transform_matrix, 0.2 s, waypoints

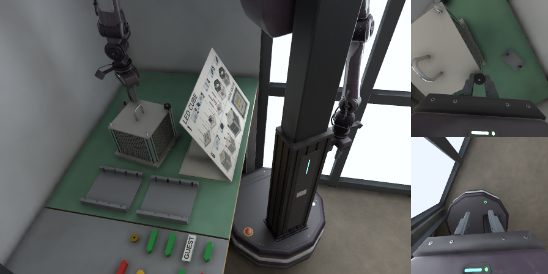R -40 -259 592, 0 0 -100, -100 0 0, 40. L 266 511 987, 0 0 -100, 98 20 0, 23. Base. Camera -733 555 1724, 66 -21 -72, -38 -92 -8
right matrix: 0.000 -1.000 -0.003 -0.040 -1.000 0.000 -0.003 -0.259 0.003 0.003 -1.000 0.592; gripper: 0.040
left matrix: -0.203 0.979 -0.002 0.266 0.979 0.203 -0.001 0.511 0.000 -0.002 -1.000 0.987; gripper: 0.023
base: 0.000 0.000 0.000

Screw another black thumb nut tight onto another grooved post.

right matrix: 0.000 -1.000 -0.003 -0.040 -1.000 0.000 -0.003 -0.258 0.003 0.003 -1.000 0.592
left matrix: -0.045 0.999 -0.004 0.267 0.999 0.045 -0.001 0.510 -0.001 -0.004 -1.000 0.987; gripper: 0.000
